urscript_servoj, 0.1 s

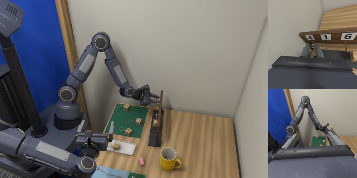R joints 12 28 15 92 54 92 64, 413 -51 1174, -33 94 -7, 94 33 1, 110. L joints 24 27 -2 121 31 -45 120, 492 475 925, 64 58 -51, 40 -81 -42, 23. Torso joints 503. Camera 841 -616 1883, -33 72 -61, 91 41 -2
servoj([0.2171, 0.4832, 0.2680, 1.6104, 0.9486, 1.6059, 1.1173]) # right
rq_move(0) # right
servoj([0.4216, 0.4774, -0.0399, 2.1065, 0.5330, -0.7769, 2.0921]) # left
rq_move(201) # left
set_torso([0.503])

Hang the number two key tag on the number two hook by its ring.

servoj([0.4193, 0.4685, -0.0399, 2.1143, 0.5363, -0.7769, 2.0898]) # left
rq_move(255) # left
